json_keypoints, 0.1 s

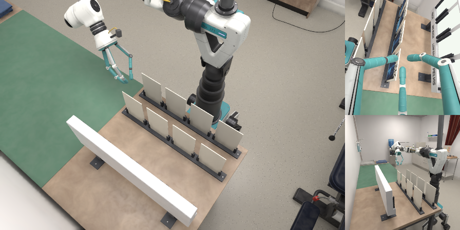R 427 -192 271, 19 67 -71, 97 -25 1, 23, tips 0 -18 200, 16 9 200, -15 9 200. Base. Camera 845 359 1103, -41 -31 -86, -60 80 0
{"arm": {"points": [404.7, -273.0, 356.8, 406.3, -186.6, 270.8, 447.9, -197.5, 271.4], "thumb": [0.0, -17.7, 199.7], "index": [15.7, 9.1, 199.5], "middle": [-15.2, 9.1, 199.5]}, "base": [0.0, 0.0, 0.000]}

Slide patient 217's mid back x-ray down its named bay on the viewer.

{"arm": {"points": [414.8, -267.4, 352.1, 410.3, -181.2, 265.9, 452.8, -189.8, 266.0], "index": [16.1, 9.2, 199.6], "middle": [-15.3, 9.3, 199.6]}, "base": [0.1, -0.2, 0.000]}
